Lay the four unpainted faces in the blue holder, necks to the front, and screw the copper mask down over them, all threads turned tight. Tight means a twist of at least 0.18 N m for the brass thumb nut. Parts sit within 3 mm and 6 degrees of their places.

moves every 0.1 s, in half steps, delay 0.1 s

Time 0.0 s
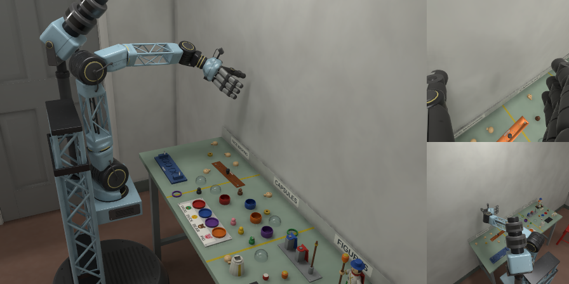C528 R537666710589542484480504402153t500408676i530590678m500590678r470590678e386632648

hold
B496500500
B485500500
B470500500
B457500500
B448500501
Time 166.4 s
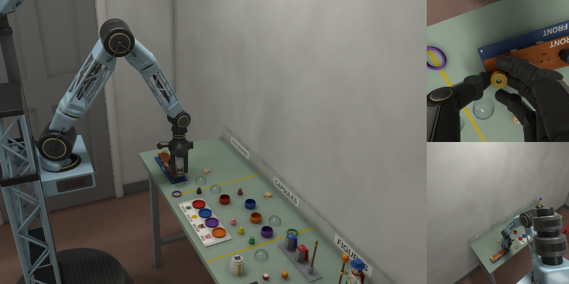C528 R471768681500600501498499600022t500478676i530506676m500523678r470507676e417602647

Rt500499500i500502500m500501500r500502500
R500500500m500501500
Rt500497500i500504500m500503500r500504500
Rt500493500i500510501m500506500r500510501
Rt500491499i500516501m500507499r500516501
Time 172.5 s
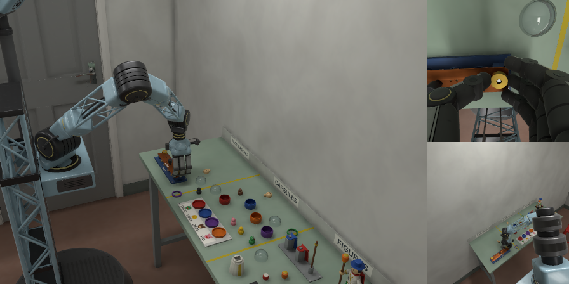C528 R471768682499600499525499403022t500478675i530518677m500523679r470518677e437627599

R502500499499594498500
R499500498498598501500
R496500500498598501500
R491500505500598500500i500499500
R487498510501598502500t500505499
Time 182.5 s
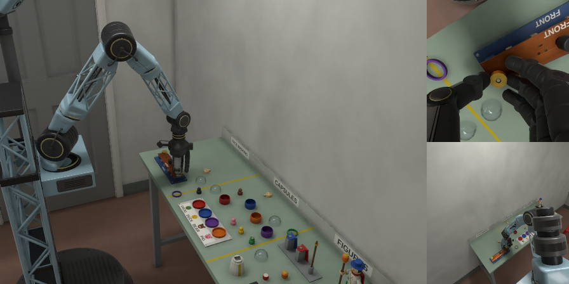C528 R471768681501600502517498599023t500476676i530520678m500523679r470520678e420604639

Rt500499500i500502500r500502500e499500503
R500502500500502500500t500499500m500500499
Rt500497500i500504500m500502500r500504500
Rt500493499i500506500m500505499r500506500
Rm500504499
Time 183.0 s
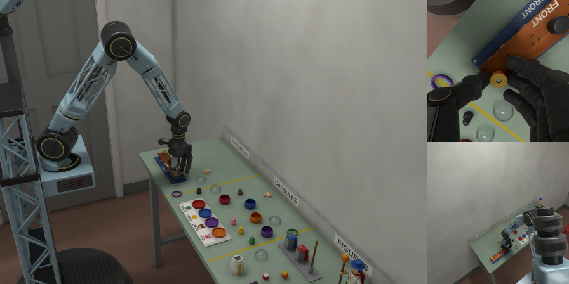C528 R470768681500600501536499593027t500475676i530522678m500525679r470522678e419603641

Rt500493499m500502499
R498500501500494500500t500498500m500499500
R500498500500470500500t500501500
R502500499500444500500
R502500499500422500500
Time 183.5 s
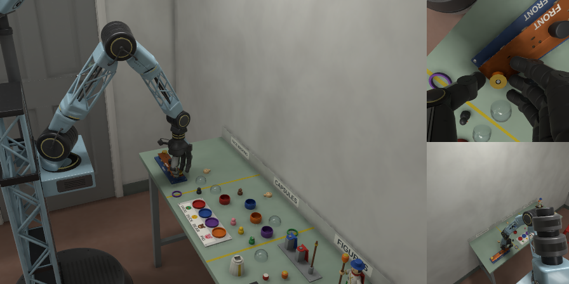C528 R470768681500600501526499596036t500469675i530527678m500528678r470527678e420604640

R500500500500410500500
R502500499502406499500
R502500499503406501500
R502500499501408502500
R503500501500408500500
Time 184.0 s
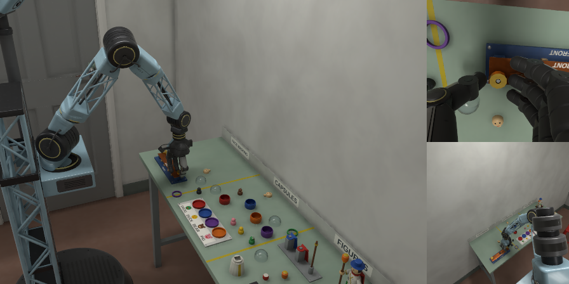C528 R471768681500600501448499585033t500471675i530527678m500527678r470527678e424607628

R501502502500406500500
R501500502500406500500
R500500500501406502500
R500500500503406501500
R500502500502406499500e522534449
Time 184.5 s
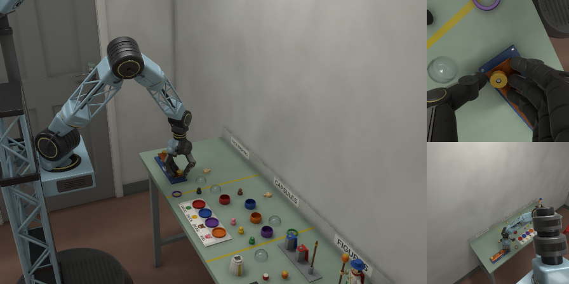C528 R471768681499600500401499514033t500471675i530527678m500527678r470527678e430613616

R498502501500408500500
R499500503500408500500
R499500503501406502500
R498500501501406502500
R500502500502406499500
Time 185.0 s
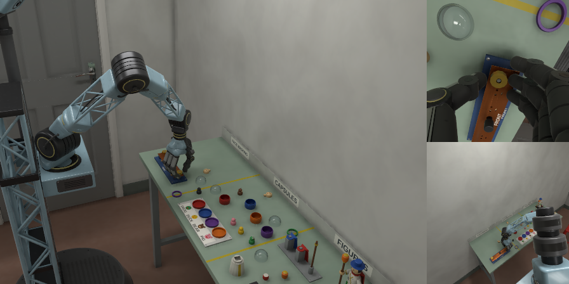C528 R471768682499600499426499433033t500471675i530527678m500527678r470527678e435623604

R498500501502408499500
R498500501500410500500
R500500500501412502500
R499502498501412502500
R497502499500410500500
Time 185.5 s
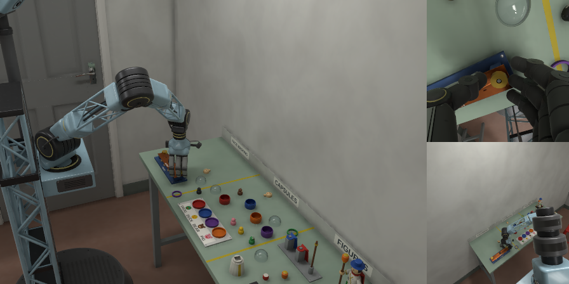C528 R471768682499600499502499400033t500471675i530527678m500527678r470527678e440632593

R498500501500410500500
R498500501500412500500t500500501
R499502498501414502500
R499502498501416502500
R501502497500416500500
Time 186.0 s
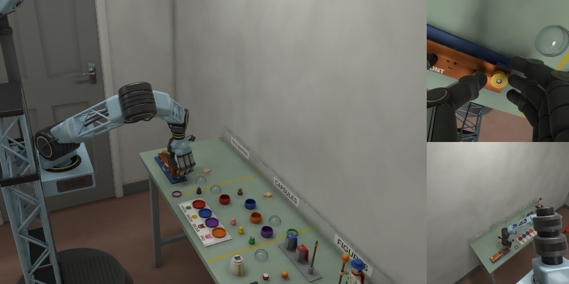C528 R471768682500600499576499435033t500471676i530527678m500527678r470527678e443642586

R500502500500414500500
R499502498500414500500e510540475
R499502498500414500500
R501502497500414500500t500499500
R500502500501416502500
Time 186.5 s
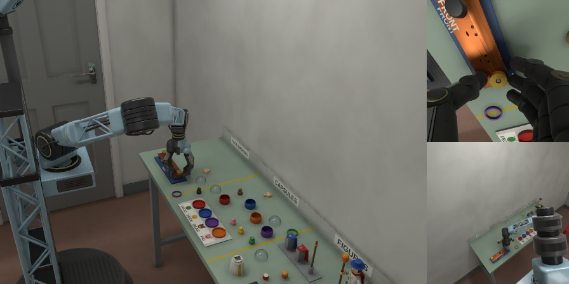C528 R471768681501600500600499509033t500471676i530527678m500527678r470527678e445652579

R500502500501416502500
R501502497500418500500t500501500i500499500m500499500
R502502499502424499500t500504500i500496500m500496500r500496500
R499502498500430500500t500505500i500499499m500495500r500495500
R496502498500452500500t500505500i500496499m500495500
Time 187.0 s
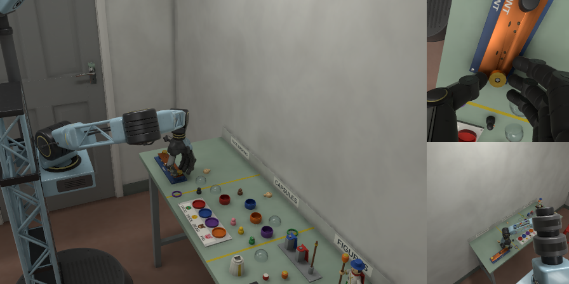C528 R471768681501600501566499575031t500472676i530532680m500526678r470526678e447659575

R492502502500478500500t500505500i500493497m500495500r500495500
Rt500502499m500500499r500500499
Rt500504498i500487497m500499499r500500499
R492502502499498503500t500506498i500485497m500498499r500499499
R491502501499516503500t500506498e503504501
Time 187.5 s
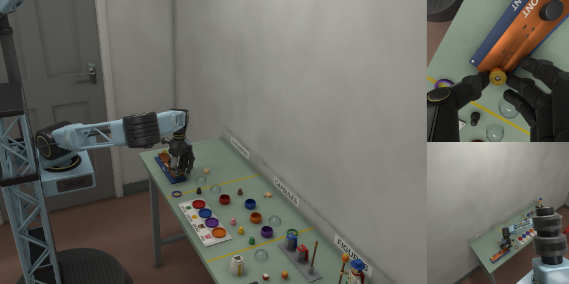C528 R472768681502600501549498587024t500475676i530541680m500522678r470522677e447661574

R491502501499544503500
R492500502500564500500
R493500504500576500500t500505498i500493498m500496498
R496500505500582500500t500507498i500499500m500494498r500499500
R498502504500586500500t500506499i500497500m500495499e497474518
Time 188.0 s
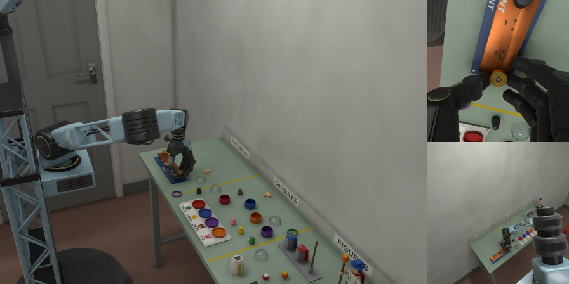C528 R471768681502600500581498559023t500477675i530528678m500523678r470520677e446657576

R499500503498586501500t500505499
R499500503500586500500m500495499r500499500
R499500503500586500500i500498499m500493498r500499500
R501500502500586500500t500506498r500498500
R501500502500586500500
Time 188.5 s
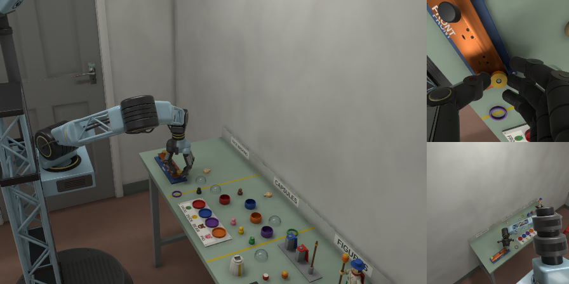C528 R470768681501600499599499483022t500478675i530526677m500523678r470519677e445649581

R501500502500586500500i500499500
R500500500500584500500e492474521
R501500502499586498500
R501500502499588498500
R501500502500590500500
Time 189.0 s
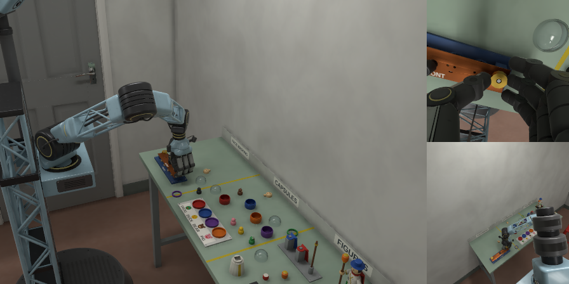C528 R471768682500600499556499417022t500478675i530524677m500523678r470518677e442640587

R502500499500590500500
R502500499498588501500
R502500499498588501500
R502500499500590500500
R500500500499592498500e483466534
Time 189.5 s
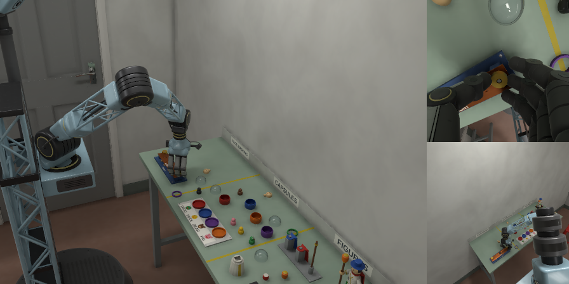C528 R471768682499600499477499403022t500478675i530524677m500523678r470517677e439630596

R500500500497594499500
R500500500500594500500
R499500498500594500500
R499498498500592500500
R499498498498592501500
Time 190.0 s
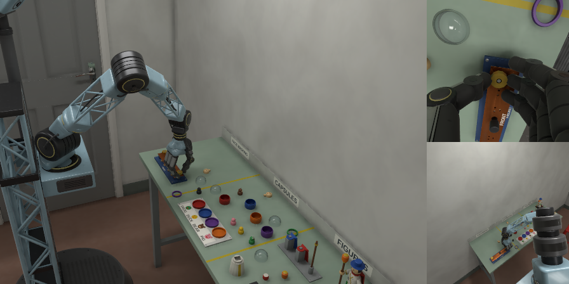C528 R471768682499600500410499456022t500478675i530524677m500523678r470517677e434620606

R499500498497594499500
R500500500499594498500t500505499m500493498
R500498500500594500500
R499498498500594500500
R499500498500594500500t500506498
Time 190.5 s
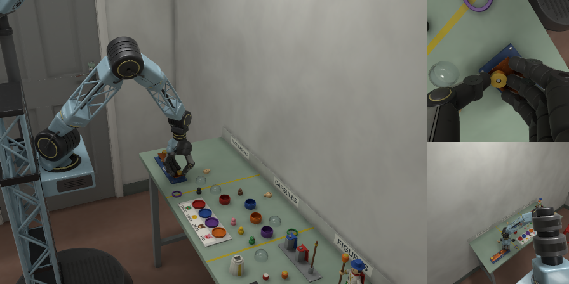C528 R471768681499600501409499541022t500478675i530524677m500523678r470517677e428612619

R497498499499592498500
R498498501498592501500m500492498
R498500501498594501500
R498500501500594500500
R498498501499588498500t500504499m500496499
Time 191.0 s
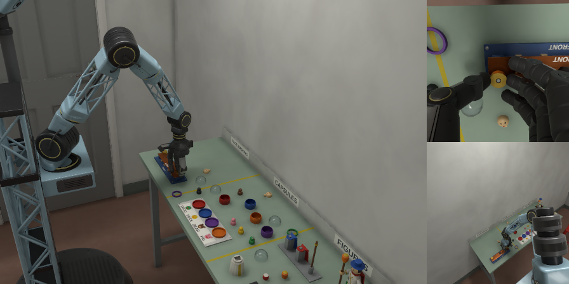C528 R471769681500600501473499596022t500478675i530524677m500522678r470517677e423606631

R498498501500578500500t500501500m500499500
R498498501500560500500t500499500i500501500m500501500r500501500
R498500501500530500500
Rt500499499i500502500m500501499r500502500
Ri500502500m500502500r500502500
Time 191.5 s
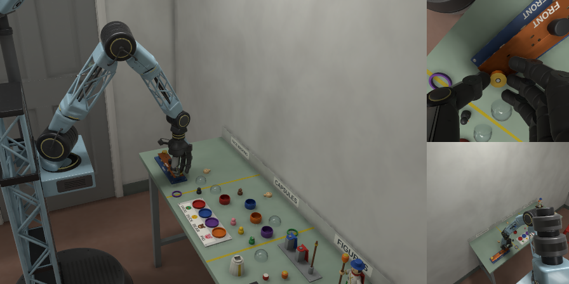C528 R470768681501600501533498594025t500476676i530525677m500523678r470518677e419603640

Rt500497500i500504500m500504500r500504500
Rt500497500i500502500m500503500
R499500498498498501500t500497500
R501500497500478500500t500497500i500498500
R502500499500452500500r500503500
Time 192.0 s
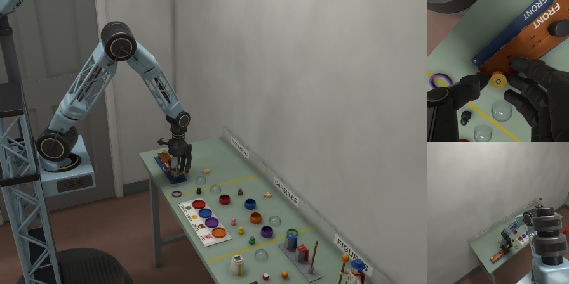C528 R470768681500600501531499595031t500473676i530528677m500527678r470522677e419604640

R502500499500430500500i500498501r500504501
R503500501500414500500i500500501r500504501
R502500499500408500500e521516447
R502500499501408502500
R501500502501408502500
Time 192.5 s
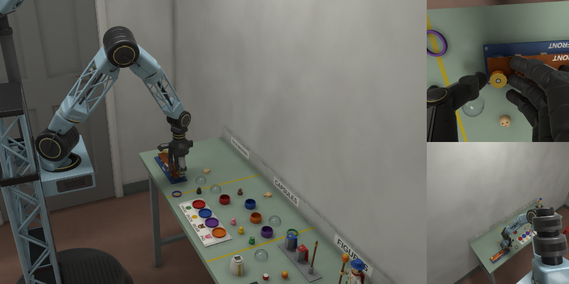C528 R471768681500600501460500591033t500471676i530527678m500527678r470526678e423606631

R501500502502406499500r500501500
R501500502502406499500
R500500500501408502500
R501500502501408502500
R501500502500408500500
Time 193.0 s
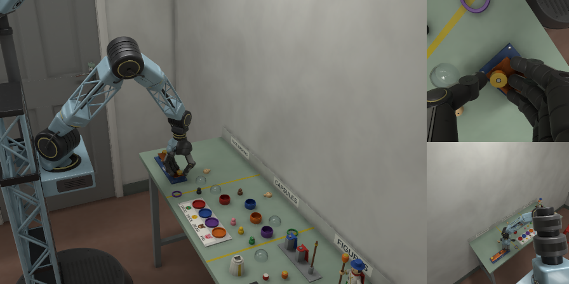C528 R471768681499600500404499528033t500471676i530527678m500527678r470527678e429612618

R500502500502408499500
R498502501503408501500
R498500501501408502500
R501500502500406500500
R499500503500406500500
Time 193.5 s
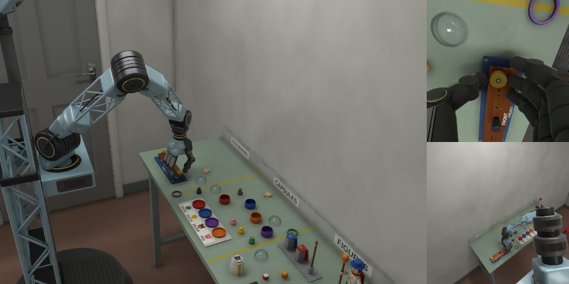C528 R471768682499600500417499444033t500471676i530527678m500527678r470527678e434621605

R497500499500408500500
R498500501502408499500
R498502501503408501500
R500502500501408502500
R500500500500410500500
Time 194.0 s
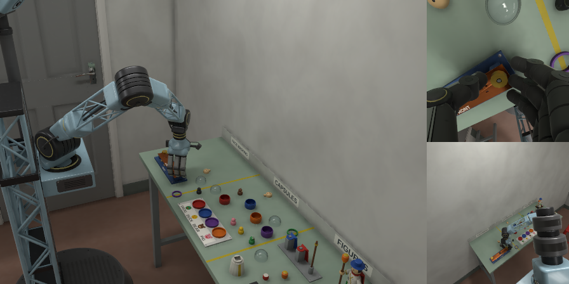C528 R471768682499600499489499401032t500471675i530527678m500527678r470527678e439631595

R498502501500412500500
R497502499500412500500
R499500498501412502500
R499500498501412502500t500499501
R499500498500412500500
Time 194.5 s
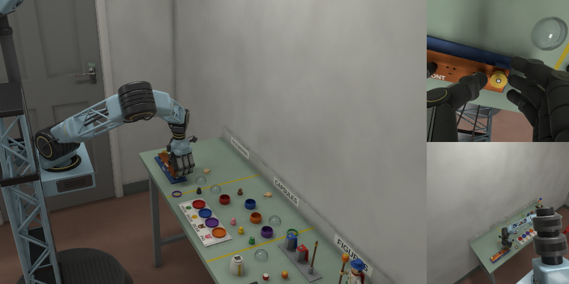C528 R471768682500600499567499425032t500471675i530527678m500527678r470527678e443640587

R499502498500414500500e510538475
R498502501500416500500
R500502500500416500500
R499502498500416500500
R501502497501416502500
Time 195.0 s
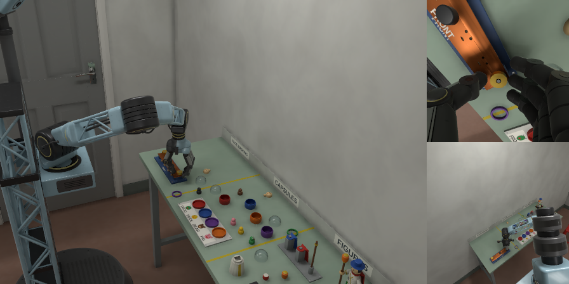C528 R471768682501600499600499496033t500471676i530527678m500527678r470527678e445650581

R501502497501416502500t500502500i500499500m500499500r500499500
R500502500502422499500t500505500i500495500m500495500r500496500
R500502500502434499500t500505500e505528485
R502502499500460500500t500505500i500495500m500495500r500496500
R502502499500484500500t500504500i500496500m500496500r500496500
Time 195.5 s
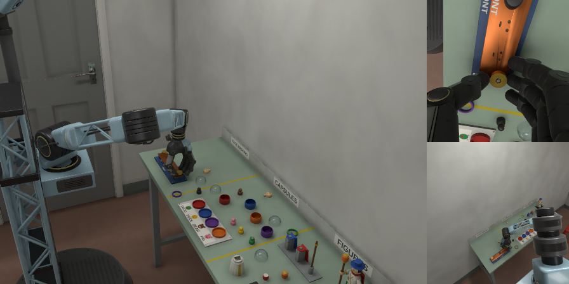C528 R471768681501600501580499561025t500475676i530523678m500523678r470524678e446658575

Rt500501500i500500499m500499500r500501500
Rt500504498i500499499m500498499r500500499
R500502500500506500500t500507497i500499499m500497498r500499499
R500502500499526498500m500496498
R498500501499552498500i500498500r500498500
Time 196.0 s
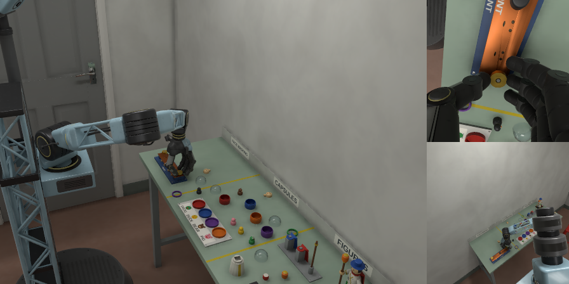C528 R471768681501600500580499561023t500477675i530520677m500523678r470522677e447659575

R499500503500572500500r500498500e497478514
R499500503500582500500m500495499
R499500503500584500500
R499500503500584500500
R501500502500586500500t500505499e494470520
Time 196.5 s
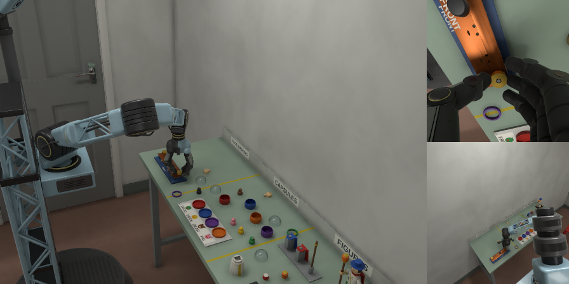C528 R471768682501600500600499496023t500478675i530519677m500524678r470520677e445652579

R501500502500586500500t500506499m500495499
R500500500498586501500
R501500502498586501500t500506498i500499500r500499500
R501500502499586498500t500506498m500494499e491470524
R500500500499586498500
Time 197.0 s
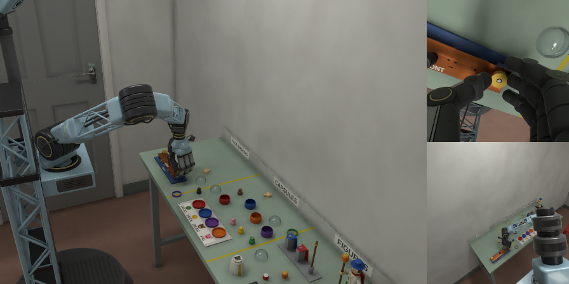C528 R471768682500600499566499425022t500479675i530518677m500524678r470520677e443642586

R500500500500588500500
R503500501500590500500
R502500499500590500500
R500500500498590501500
R500500500498590501500t500504499
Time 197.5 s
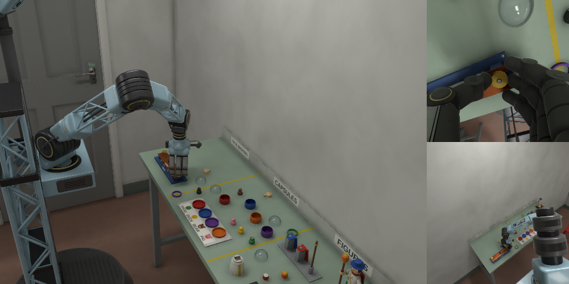C528 R471768682499600499489499401024t500479675i530518677m500525679r470519677e440633593

R498500501500590500500t500506498i500499500
R494500501500592500500r500499500e483466534
R490500506500596500500
R483500515501596502500
R481500523504586502500t500502499i500502500m500491497r500501500
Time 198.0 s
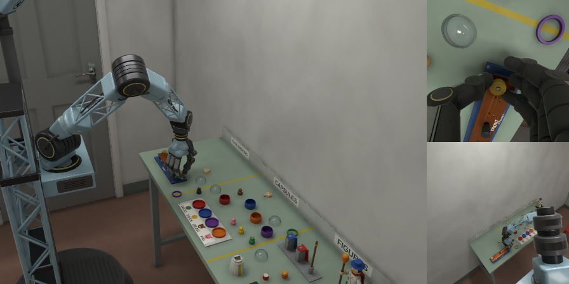C528 R473768678500600498418499443022t500482674i530517677m500527680r470519677e435623602

R480498533506576501500t500494501i500506501m500497498r500504501
R483498541506552501500t500488502i500509501m500503499r500506501
Rt500488502i500508501m500506500r500505501
Rt500493501m500504500
R502500492503504501500m500502500
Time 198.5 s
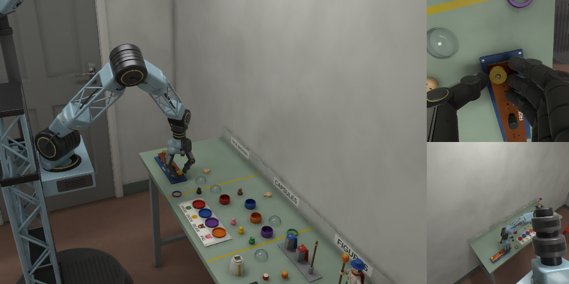C528 R470768683499600499402499482030t500473675i530525678m500526678r470526678e432617611

R501500494t500498500
hold
hold
hold
R499500503t500501500
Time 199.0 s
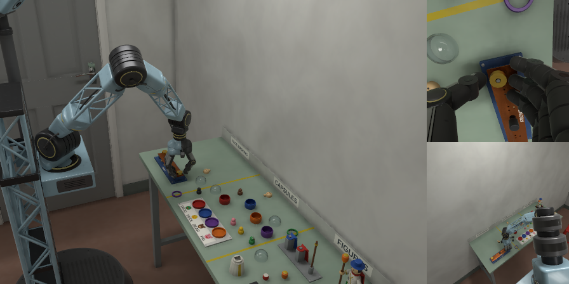C528 R471768682499600500401499484034t500470676i530526678m500527678r470527678e432617610

R499500503
R499500503
Ri500501500
hold
hold
R500500500500472500500
